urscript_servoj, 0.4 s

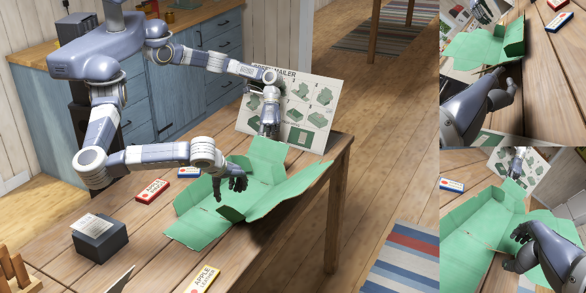R joints 70 74 -80 80 105 -79 -59, 477 -310 142, -4 2 -100, 39 92 0, 52, tips 15 13 125, 21 80 125, 3 80 125, -13 81 121, -27 83 109. L joints 49 66 -86 72 100 -72 -70, 511 184 57, 0 0 -100, -7 100 0, 0, tips 38 -83 86, 27 -144 96, 5 -40 64, -10 -38 59, -21 -37 55. Torso joints 536. Base. Camera 799 -1385 959, -25 83 -50, 96 26 -6
servoj([1.2143, 1.2847, -1.3968, 1.4036, 1.8319, -1.3834, -1.0365]) # right
rq_move(116) # right
set_thumb([0.015, 0.013, 0.125]) # right
set_index([0.021, 0.080, 0.125]) # right
set_middle([0.003, 0.080, 0.125]) # right
set_ring([-0.013, 0.081, 0.121]) # right
set_little([-0.027, 0.083, 0.109]) # right
servoj([0.8541, 1.1593, -1.4924, 1.2529, 1.7531, -1.2481, -1.2206]) # left
rq_move(255) # left
set_thumb([0.038, -0.083, 0.086]) # left
set_index([0.027, -0.144, 0.096]) # left
set_middle([0.005, -0.040, 0.064]) # left
set_ring([-0.010, -0.038, 0.059]) # left
set_little([-0.021, -0.037, 0.055]) # left
set_torso([0.536])
set_base([0.000, 0.000, 0.0000])

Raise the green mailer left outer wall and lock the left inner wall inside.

servoj([1.2396, 1.2307, -1.4279, 1.4238, 1.7873, -1.3556, -1.0544]) # right
rq_move(117) # right
set_thumb([0.016, 0.014, 0.124]) # right
set_index([0.022, 0.080, 0.125]) # right
set_middle([0.004, 0.080, 0.125]) # right
set_little([-0.028, 0.082, 0.109]) # right
set_index([0.027, -0.143, 0.097]) # left
set_ring([-0.010, -0.037, 0.058]) # left
set_little([-0.020, -0.038, 0.054]) # left
set_base([0.000, 0.000, 0.0001])
